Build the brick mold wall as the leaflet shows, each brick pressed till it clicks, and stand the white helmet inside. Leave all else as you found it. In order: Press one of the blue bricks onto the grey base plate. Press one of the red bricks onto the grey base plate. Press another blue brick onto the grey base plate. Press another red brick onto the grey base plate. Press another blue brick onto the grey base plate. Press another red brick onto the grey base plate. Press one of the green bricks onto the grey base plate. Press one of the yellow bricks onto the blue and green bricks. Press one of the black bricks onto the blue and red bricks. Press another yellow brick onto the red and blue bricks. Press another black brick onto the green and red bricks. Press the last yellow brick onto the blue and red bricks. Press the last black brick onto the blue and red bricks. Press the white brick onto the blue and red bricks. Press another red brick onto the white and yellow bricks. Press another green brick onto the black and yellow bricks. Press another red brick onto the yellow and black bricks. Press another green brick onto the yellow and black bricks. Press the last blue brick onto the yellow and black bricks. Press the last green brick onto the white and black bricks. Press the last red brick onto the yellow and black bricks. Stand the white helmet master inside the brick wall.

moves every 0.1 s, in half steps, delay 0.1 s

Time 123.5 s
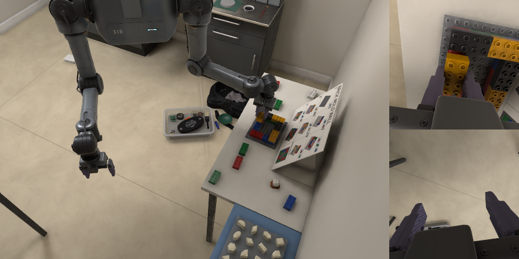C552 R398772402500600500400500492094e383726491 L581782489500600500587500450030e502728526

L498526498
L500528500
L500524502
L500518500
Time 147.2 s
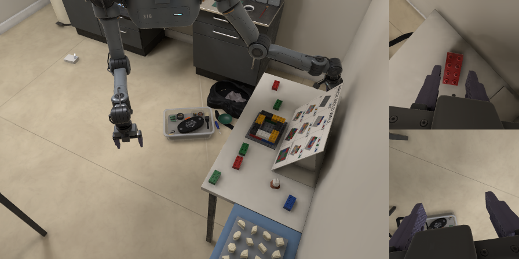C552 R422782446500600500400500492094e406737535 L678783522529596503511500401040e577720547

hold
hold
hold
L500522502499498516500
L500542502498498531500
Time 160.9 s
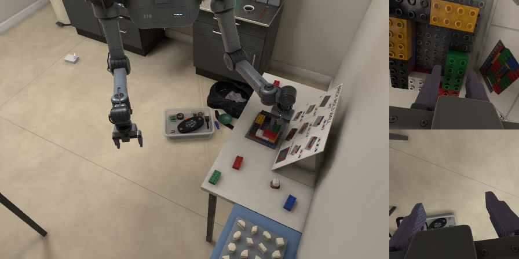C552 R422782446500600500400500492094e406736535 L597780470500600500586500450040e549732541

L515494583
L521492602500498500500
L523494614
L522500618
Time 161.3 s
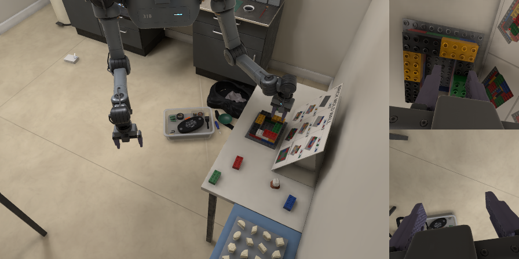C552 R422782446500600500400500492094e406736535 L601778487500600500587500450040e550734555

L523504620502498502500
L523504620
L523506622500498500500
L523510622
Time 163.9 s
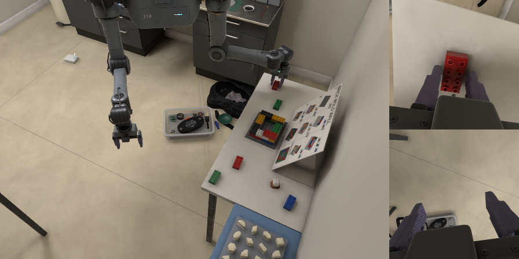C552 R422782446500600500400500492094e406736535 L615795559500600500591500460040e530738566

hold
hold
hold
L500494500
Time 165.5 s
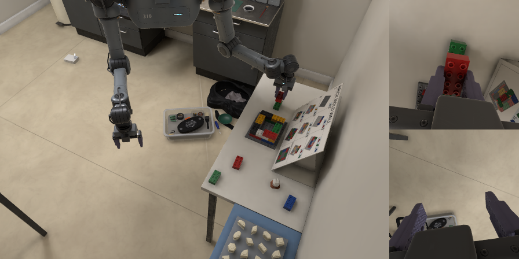C552 R422782446500600500400500492094e406736535 L609778513501600501589500454030e547735568

L486490384498506500500
L489494396
L491498418498504500500
L492500440
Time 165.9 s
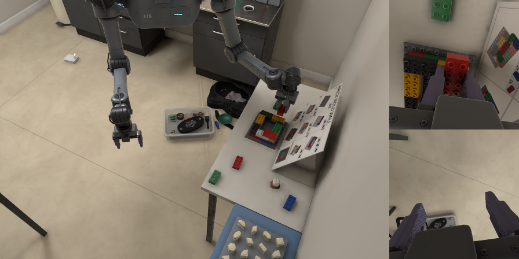C552 R422782446500600500400500492094e406736535 L606777492500600500587500451030e551734556

L496502470
hold
L500500500500500500500
hold
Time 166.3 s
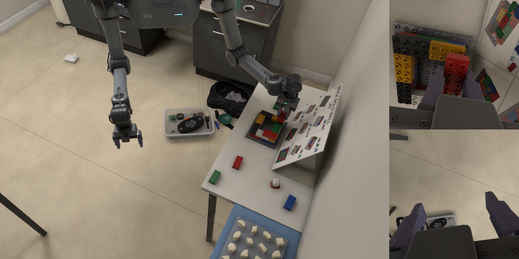C552 R422782446500600500400500492094e406736535 L605777484500600500586500450030e552733550

L500500500
L500508502
L501518504
L498526502
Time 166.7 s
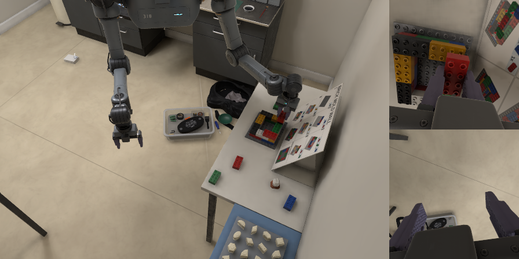C552 R422782446500600500400500492094e406736535 L605778484500600500586500450030e552733550

L498528498
L500524498
L500518500
hold
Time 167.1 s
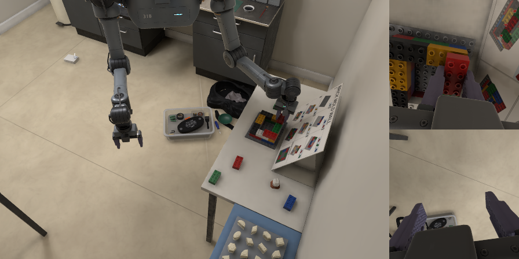C552 R422782446500600500400500492094e406736535 L605783484500600500586500450030e549734548

hold
L500502500
L502500500
hold
L500502500
hold
L500504500
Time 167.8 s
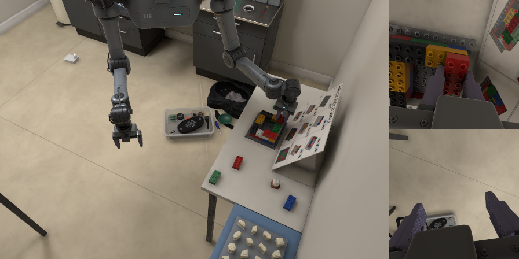C552 R422782446500600500400500492094e406736535 L605784484500600500586500450030e548734547

hold
hold
L498514502
L495522503
L495524505
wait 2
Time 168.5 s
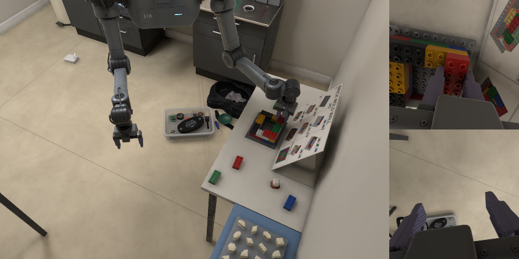C552 R422782446500600500400500492094e406736535 L605785484500600500586500450030e547734547

L496508503
L498500500500500500510
L500498500
hold
hold
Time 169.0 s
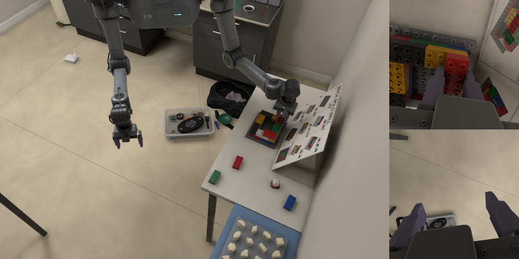C552 R422782446500600500400500492094e406737535 L605785484500600500586500450030e548734547

hold
hold
L500498500
L500480500
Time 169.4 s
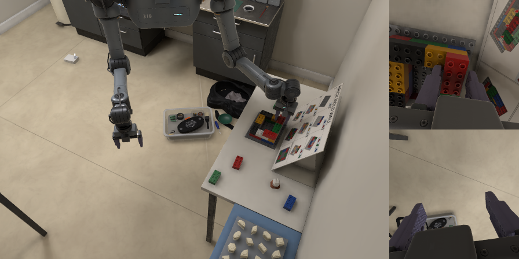C552 R422782446500600500400500492094e406736535 L605784484500600500586500450040e548734547

L501464504
L506468527
L507484556
L509494586500498500500
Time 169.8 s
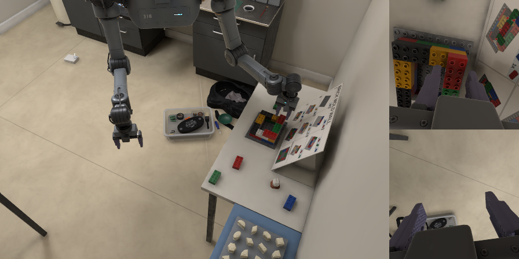C552 R422782446500600500400500492094e406736535 L606778488500600500586499450040e551734551

L511500604
L514512609502498502500
L513524602502498502500
L511526582500498500500
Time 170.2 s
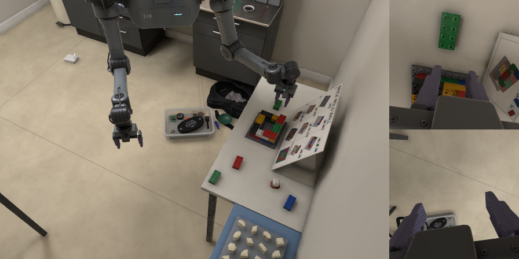C552 R422782447500600500400500492094e406736535 L609780510500600500587500451040e546736565

L508522560
L504512532
L502504508
hold
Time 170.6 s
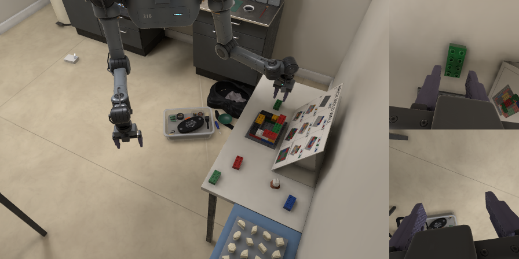C552 R422782446500600500400500492094e406736535 L610783521500600500587500452040e540737569

hold
L502536500
L502570500
L498562498
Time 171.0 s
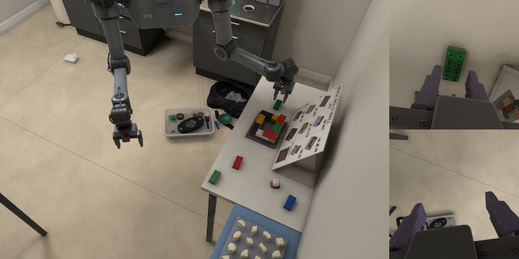C552 R422782447500600500400500492094e406736535 L611789521500600500587500452040e539737567

L498536498500500500460
L502516502
L500506500
hold
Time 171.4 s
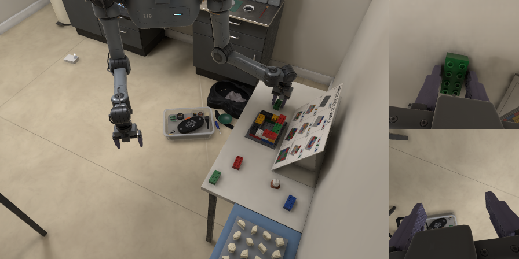C552 R422782446500600500400500492094e406736535 L611796521500600500588500452040e535738561

hold
hold
L502494500
L502470500
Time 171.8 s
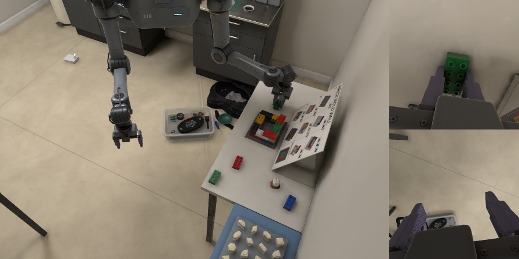C552 R422782446500600500400500492094e406736535 L610796521500600500587500452030e535738561

L498446498
L483448487
L465460466500502500500
L446460446
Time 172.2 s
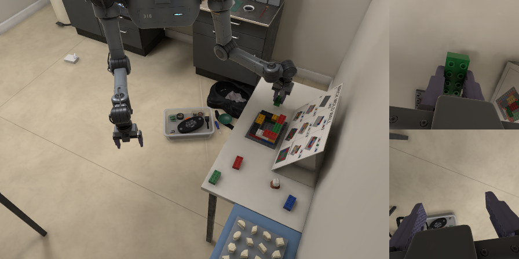C552 R422782447500600500400500492094e406736535 L607785517500600500587500451030e539737569

L431458433e534492528
L426466429500502502500e533492514
L426478429
L436488438
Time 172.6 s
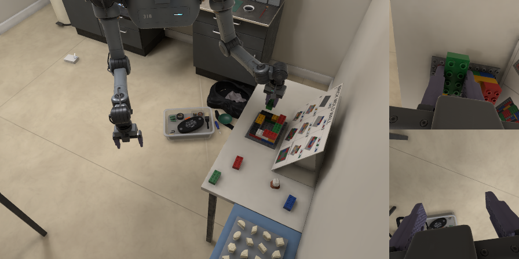C552 R422782446500600500400500492094e406737535 L593778504500600501587500450030e545736573

L454494454498502500500
L477498476
hold
hold
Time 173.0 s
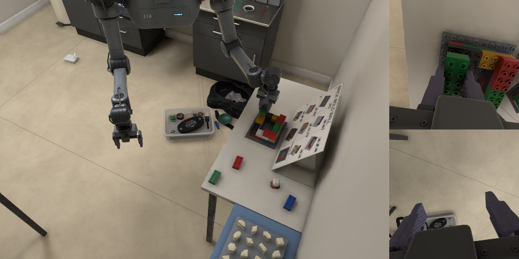C552 R422782446500600500400500492094e406736535 L585777496500600500586500449030e546735570

L500500500
L500502500
L498510500
L498518498
L498524498
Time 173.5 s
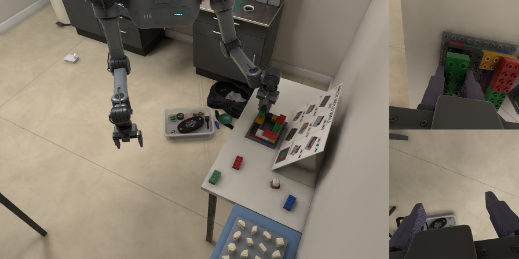C552 R422782446500600500400500492094e406736535 L584779496500600500586500449030e546736570

L500528500
L500524502
L500518502
hold
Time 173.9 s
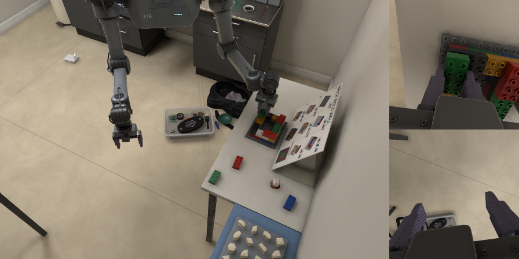C552 R422782446500600500400500492094e406736535 L584784496500600500586500450030e541737568

L500506500
hold
hold
L496516503
L495524505
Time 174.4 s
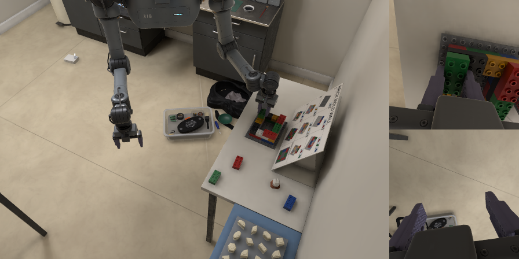C552 R422782446500600500400500492094e406736535 L584784496500600500586500450030e540737568

L495524505
hold
hold
L496510503
L498502500502500500510
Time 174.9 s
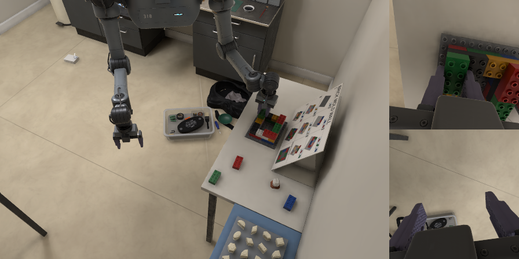C552 R422782446500600500400500492094e406736535 L584785496500600499586500449030e540737568

L500500500
hold
hold
hold
hold
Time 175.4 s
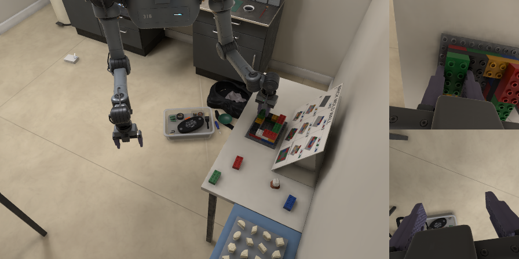C552 R422782446500600500400500492094e406737535 L584785496500600500586500450030e541737568

hold
hold
L500494500500500500500
L500474500
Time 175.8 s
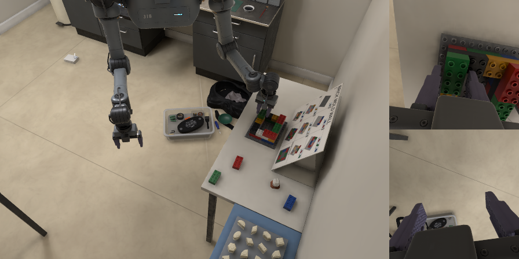C552 R422782446500600500400500492094e406736535 L584784496500600500586500450040e541737568

L500458500
L502468502
hold
hold
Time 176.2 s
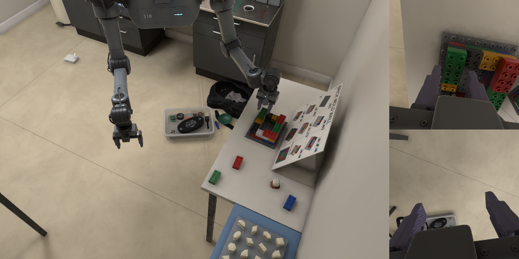C552 R422782446500600500400500492094e406736535 L585778496500600500586500450040e546736570

hold
L500500500 B501499500
B506497498
B515491494
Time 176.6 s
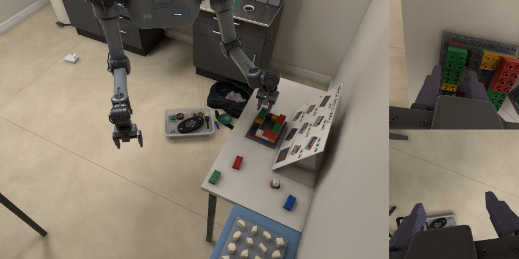C552 R422782446500600500400500492094e406736535 L584778496500600500586500450040e545736570

B526484490
B536477487
B544473485
B550471482
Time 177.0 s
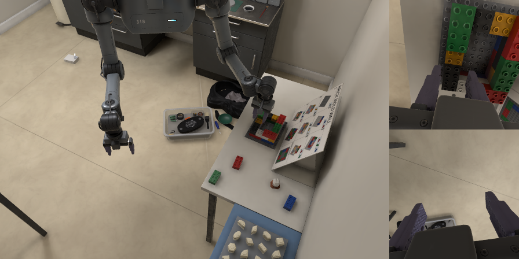C552 R411782435500600500400500495094e399736526 L575778479500600500585500447040e540736557

B553470481
B554470481
B552471481
B549473482
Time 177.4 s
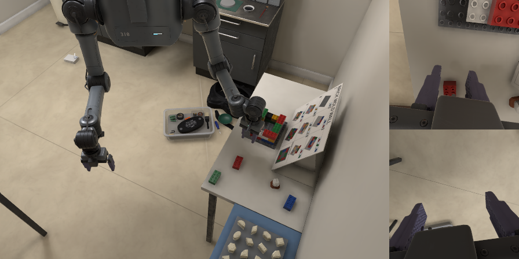C552 R391782413500600500400500501094e385736506 L558778448500600500581500442040e528736529

B543477485
B534481488
B524487491
B513493495
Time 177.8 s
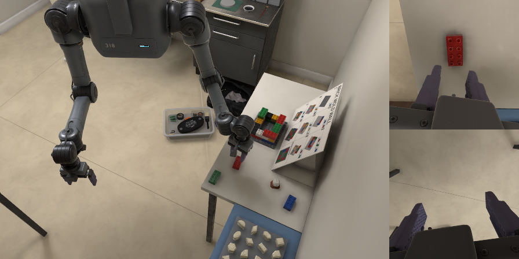C552 R376782398500600500400500506094e373736489 L544778425500600500579500438040e517736506

B507497499
B511495501
B524489500
B538483500
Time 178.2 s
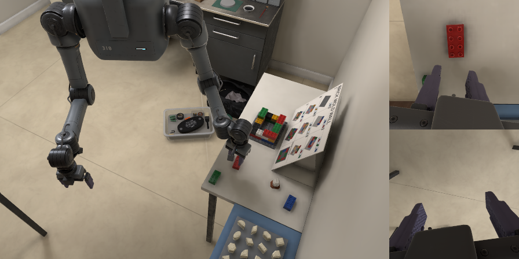C552 R373783393500600500400500506094e369736482 L541778419500600500579500438040e512736497

B548479500
B552477500
B551477500
B547479500
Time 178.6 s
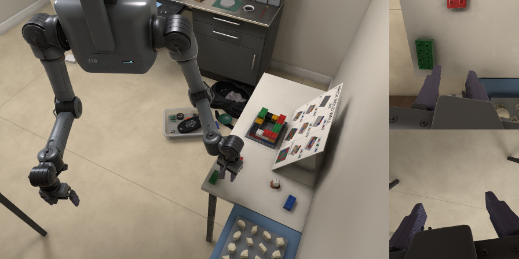C552 R362782373500600500400500506094e361736466 L531778400500600500578500438040e504736481

B539483500
B527488500
B512494500
hold
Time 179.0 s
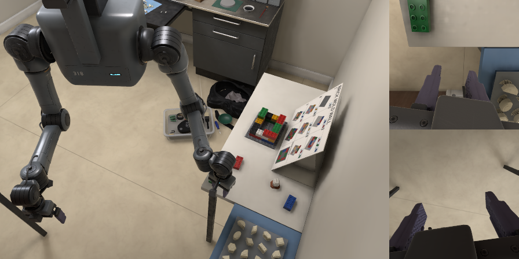C552 R354782358500600500400500506094e352736449 L523778384500600500578500438040e495736464

hold
hold
hold
hold
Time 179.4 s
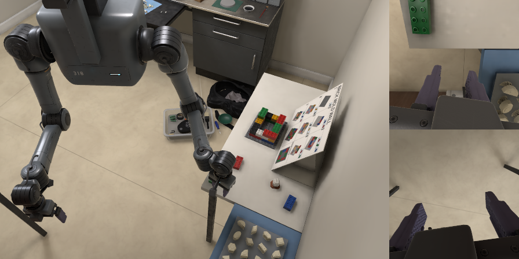C552 R355782359500600500400500506094e352736449 L523778385500600500578500438040e495736464

hold
hold
L524498497
L554498495502500498500
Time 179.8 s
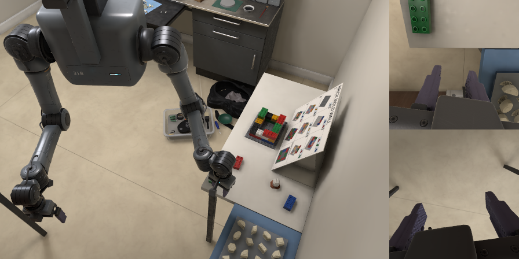C552 R355782359500600500400500506094e351736449 L523778385500600500578500438040e495736464

L582496493504502497500
L601494494505502497500
L611496492505502495500
L616500490505502495500
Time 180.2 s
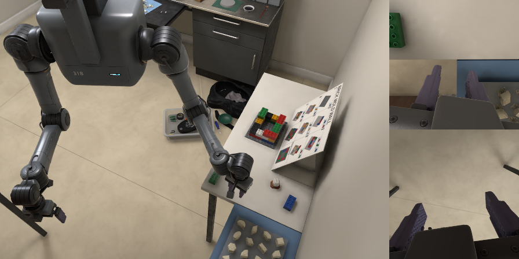C552 R355782359500600500400500506094e351736449 L546777383502600503578500437040e500734454

L619504492505502495500
L619506492505502495500
L619510492505502493500
L616514490505500493500
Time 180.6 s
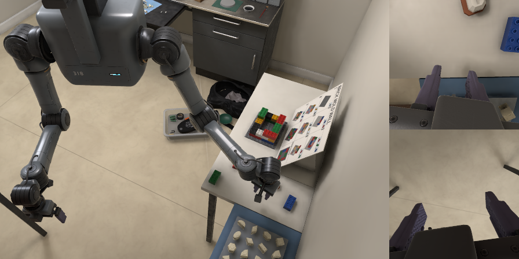C552 R355782359500600500400500506094e351736449 L568779382505600507577501436040e506730443

L609516492505500495500
L600514492505502495500
L582512493503502493500
L558510496
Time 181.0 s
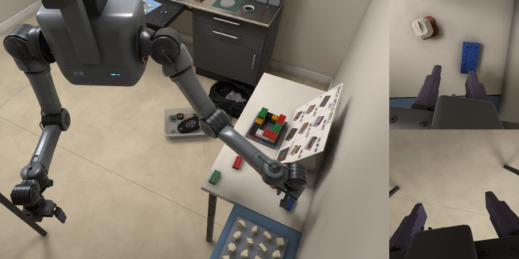C552 R355782359500600500400500506094e351736449 L591782380508599511576501435040e516720428

L530506498
L510502500502500498500
hold
L500500500
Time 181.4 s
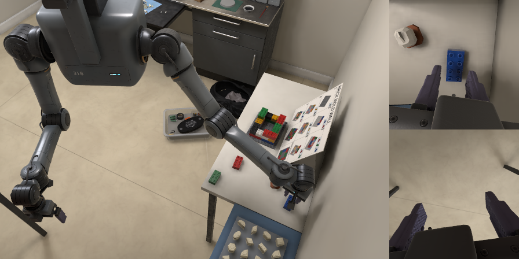C552 R355782359500600500400500506094e351736449 L597783380509599512576501435040e521715424

hold
hold
hold
L500500502
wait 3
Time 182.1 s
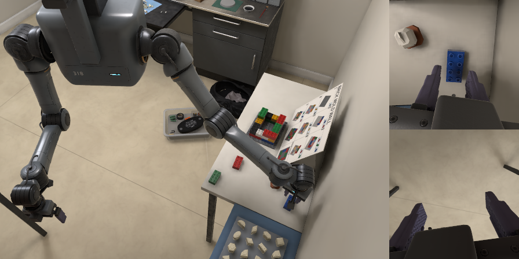C552 R355782359500600500400500506094e351736449 L597783380510599512576500435040e521715424

L502518498500488500500
L501538496500478500500
L501546496500484500500
L500546498
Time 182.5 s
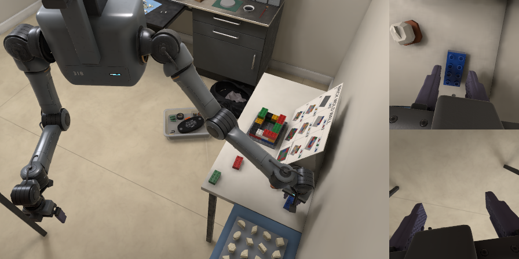C552 R355782359500600500400500506094e351736449 L597790379508599513583500444040e522711419

L498536500
L500522500498500500460
L500510500
hold
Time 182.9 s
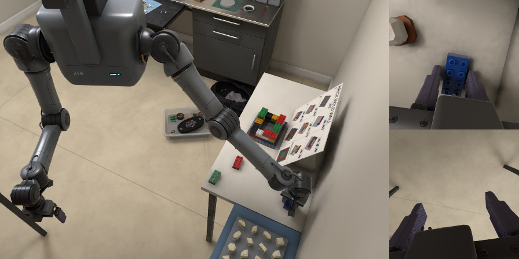C552 R355782359500600500400500506094e351736449 L597796379508599512583500444040e524709418

hold
L500500500
hold
L502496500
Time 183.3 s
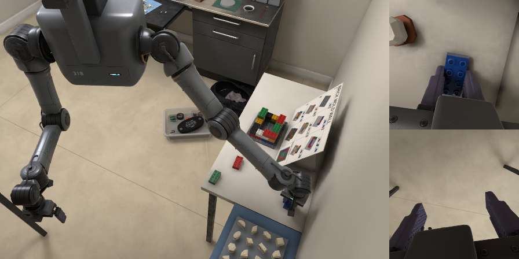C552 R355782359500600500400500506094e351736449 L597796379508599512583500444031e524709418

L502472500
L498446502
L482450514502510500500
L463464528502520500500
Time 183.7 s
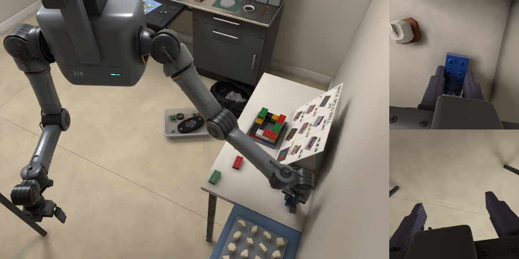C552 R355782359500600500400500506094e351736449 L596787380509599512581500442030e520715422

L449470549500530500500
L443468571500540502500
L449472592502544502500
L458480605502544502500
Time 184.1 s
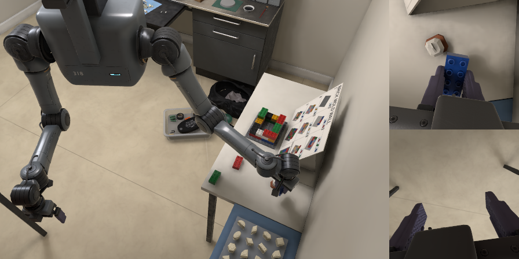C552 R355782359500600500400500506094e351736449 L586780392512599509565499424030e513726438

L470484612500542502500
L481486616500540502500
L490488619500540500500
L498488619502538500500
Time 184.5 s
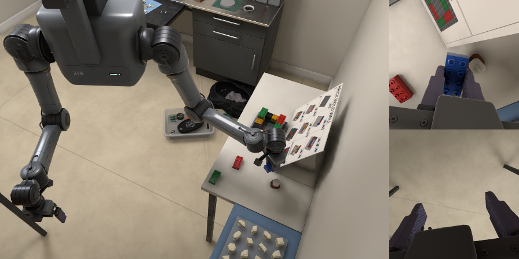C552 R355782359500600500400500506094e351736449 L580776419514599504534499406030e497735462

L504490618502536500500
L510492616502536500500
L514494616502536500500
L517496615500536500500
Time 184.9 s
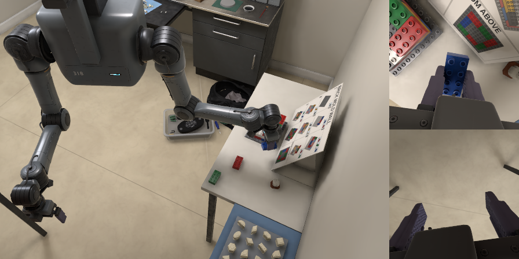C552 R355782359500600500400500506094e351736449 L581775442515599501510500401030e489737465

L521500614500536500500
L525504613502536500500
L531506612502536500500
L537506609502538500500
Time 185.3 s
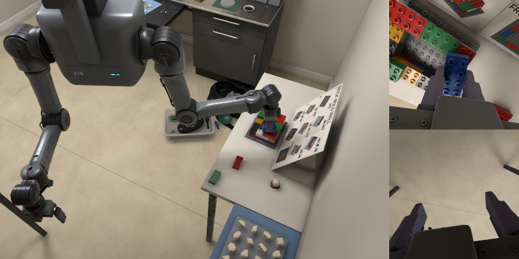C552 R355782359500600500400500506094e351736449 L586775468514599497483499402030e489737459

L539506600502538500500
L539506590500536500500
L535504570500530500500
L527502552502522500500
